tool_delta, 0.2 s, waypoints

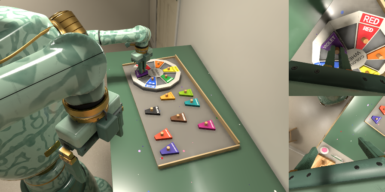R -93 371 247, 0 100 0, 51 0 86, 110. L -21 682 965, 0 100 1, 71 -1 71, 11. Base. Camera 749, -1 67 74, 100 1 0

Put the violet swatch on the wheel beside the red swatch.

R501500500500501500500 L499500508500500501489 B500500500
